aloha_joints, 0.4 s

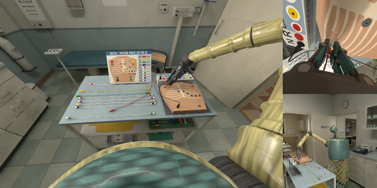R joints 137 41 14 102 -26 -42 -83, 734 -347 912, 4 38 -92, -100 7 -1, 14. Torso joints 606. Base. Head -8 47. Camera 129 -12 1455, 68 -9 -73, -14 -99 0
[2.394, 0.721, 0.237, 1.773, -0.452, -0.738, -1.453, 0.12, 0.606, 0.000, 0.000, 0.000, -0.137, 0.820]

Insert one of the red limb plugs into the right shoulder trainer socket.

[2.392, 0.718, 0.238, 1.777, -0.452, -0.732, -1.450, 0.00, 0.606, 0.000, 0.000, 0.000, -0.138, 0.820]
